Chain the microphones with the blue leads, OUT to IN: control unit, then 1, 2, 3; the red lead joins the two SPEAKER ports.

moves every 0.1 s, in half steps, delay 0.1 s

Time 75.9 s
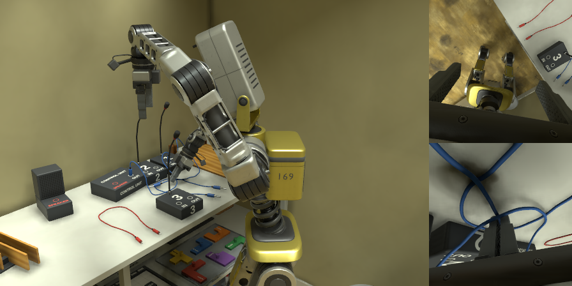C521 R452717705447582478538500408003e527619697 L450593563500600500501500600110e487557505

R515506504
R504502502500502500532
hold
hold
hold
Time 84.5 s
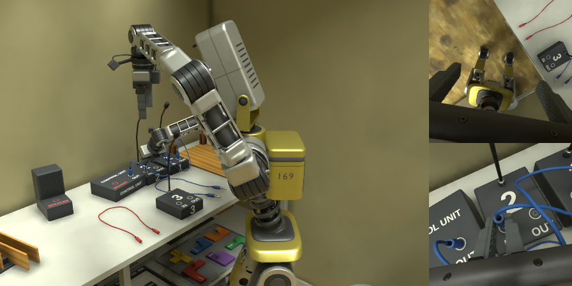C521 R421696712459573554580500560013e510633695 L450593563500600500501500600110e487557504

R500510500
R500510500
R500508500
hold
R500500500
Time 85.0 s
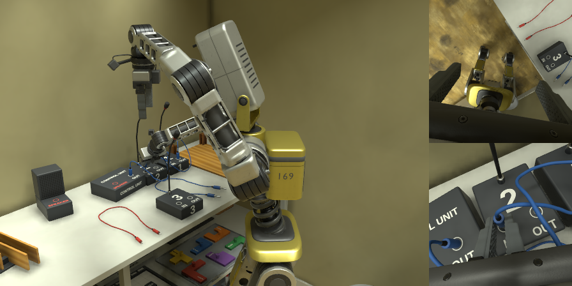C521 R420699712459573554580500560013e510633695 L450593563500600500501500600110e487557504

hold
hold
hold
hold
hold
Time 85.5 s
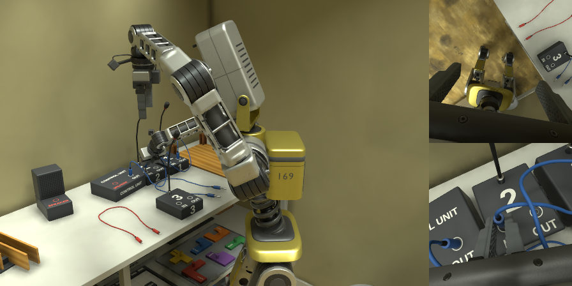C521 R420699712459573554580500560013e510634695 L450593563500600500501500600110e487557504

hold
R500512500
R500526500
R500534500
R500540500499500498500
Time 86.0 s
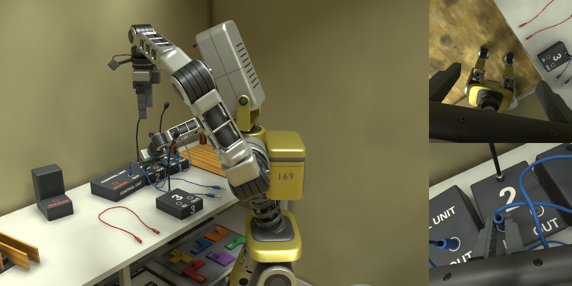C521 R420701712459573554580500560013e509634695 L450593563500600500501500600110e487557504

R500542500
R500552500
R502544499494500495500
R502536499
hold
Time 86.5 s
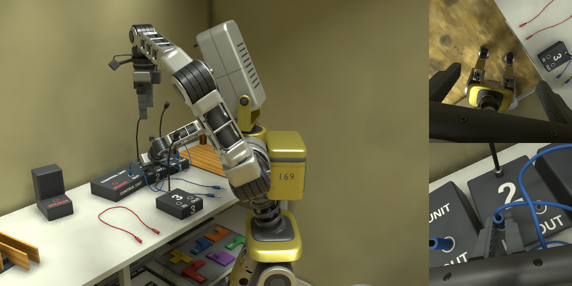C521 R420705712458572556580500560013e508637694 L450593562500600500501500600110e487557504

R502536499494498495500
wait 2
R502522499
R502510499495500496500
R502502499
R500498500
hold
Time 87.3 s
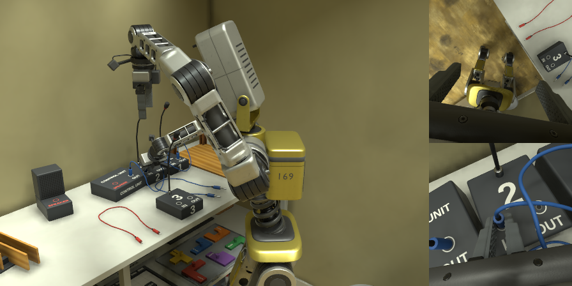C521 R420705712459573555580500560013e508636694 L450593563500600500501500600110e487557504

hold
hold
R500498500499500498522
hold
R502500499
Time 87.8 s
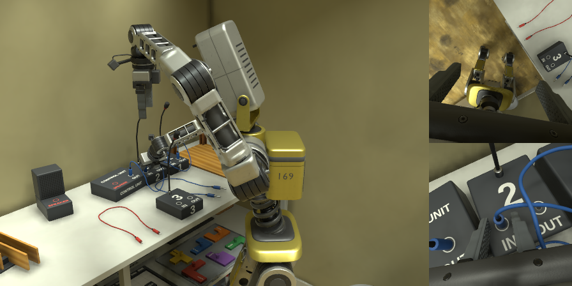C521 R420704712459573555580500560035e508636694 L450593563500600500501500600110e487557504

hold
R504496495
R509484489
R522468479496498498500
R538454467490498493500
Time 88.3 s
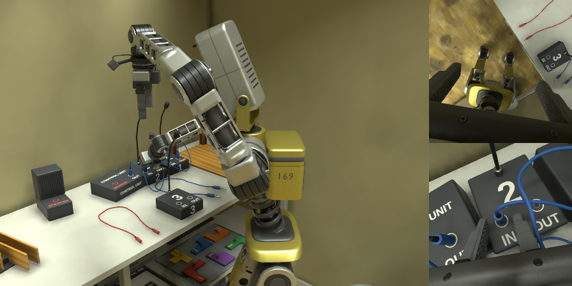C521 R422702710460574554580500560035e509635694 L450593563500600500501500600110e487557504

R550452466483498487500
R553460474476494480500
R553472484471494477500
R549482492470494475500
R547488493471492477500
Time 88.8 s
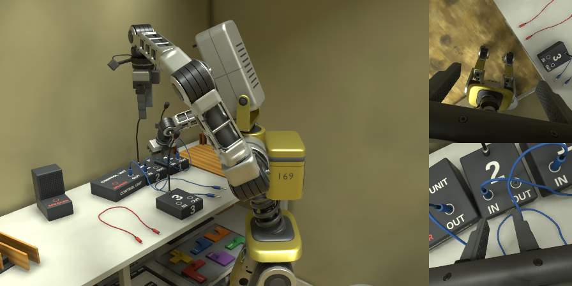C521 R437691704472590533577500564035e520623697 L450593563500600500501500600110e487557504

R547492493472492476500
R550496491471492474500
R551498488472492476500
R551500488474490474500
R555502487474490474500
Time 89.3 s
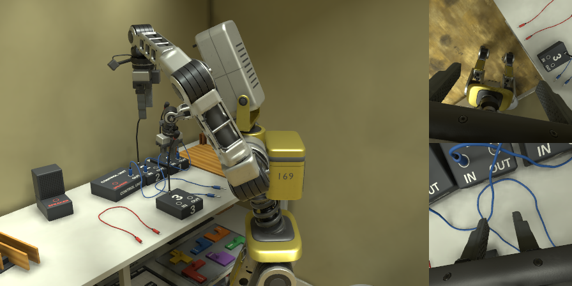C521 R450690701493600507571500570035e524619697 L450593563500600500501500600110e487557504

R557504486474490474500
R558504485476490473500
R558506485477488472500
R560506484477488472500
R560506484476488470500
